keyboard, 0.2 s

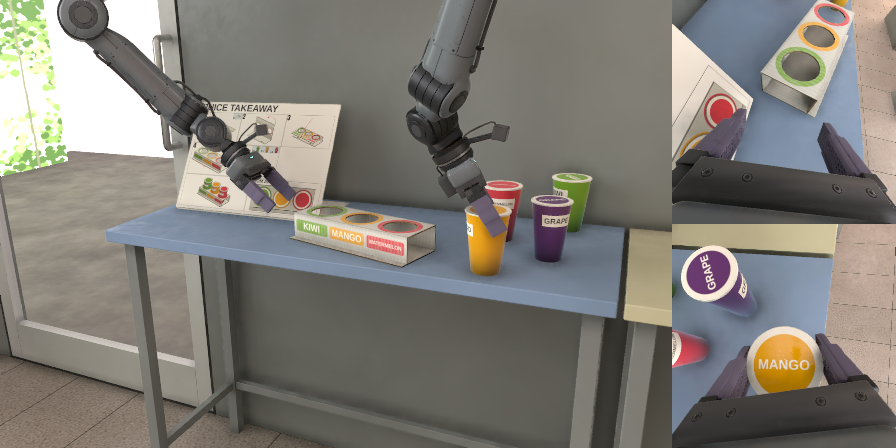R 269 314 1040, 53 85 -6, -13 1 -99, 80. L -136 342 1334, 69 67 -27, -36 0 -93, 94. Base. Camera 411, -1 29 96, 100 3 0

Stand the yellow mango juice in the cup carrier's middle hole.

R> x4
